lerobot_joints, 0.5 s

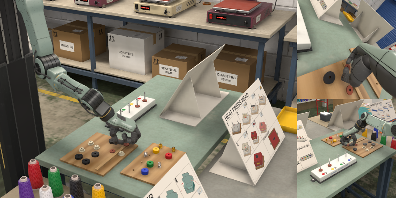R joints 14 11 78 32 -68 -60, 602 -15 15, 0 0 -100, 77 64 0, 6, tips 22 39 128, 24 75 130, 8 53 87, -14 49 77. Torso joints 836. Base. Camera 1587 -1248 988, -52 74 -43, 82 57 -2
{"j1.pos": 13.9, "j2.pos": 10.7, "j3.pos": 78.2, "j4.pos": 31.5, "j5.pos": -68.1, "j6.pos": -60.1, "grip.pos": 5, "thumb_x.pos": 22.1, "thumb_y.pos": 39.2, "thumb_z.pos": 128.3, "index_x.pos": 23.5, "index_y.pos": 75.5, "index_z.pos": 130.5, "middle_x.pos": 8.0, "middle_y.pos": 52.5, "middle_z.pos": 87.0, "ring_x.pos": -13.5, "ring_y.pos": 48.9, "ring_z.pos": 77.4, "t1.pos": 836.1, "forward.pos": 0.0, "left.pos": 0.0, "turn_left.pos": 0.0}

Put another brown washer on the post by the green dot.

{"j1.pos": 13.1, "j2.pos": 9.4, "j3.pos": 84.2, "j4.pos": 30.4, "j5.pos": -71.7, "j6.pos": -56.9, "grip.pos": 3, "thumb_x.pos": 22.2, "thumb_y.pos": 40.3, "thumb_z.pos": 127.8, "index_x.pos": 23.5, "index_y.pos": 72.8, "index_z.pos": 129.3, "middle_x.pos": 8.0, "middle_y.pos": 52.5, "middle_z.pos": 83.0, "ring_x.pos": -13.5, "ring_y.pos": 49.9, "ring_z.pos": 73.4, "t1.pos": 836.2, "forward.pos": 0.1, "left.pos": 0.0, "turn_left.pos": 0.0}
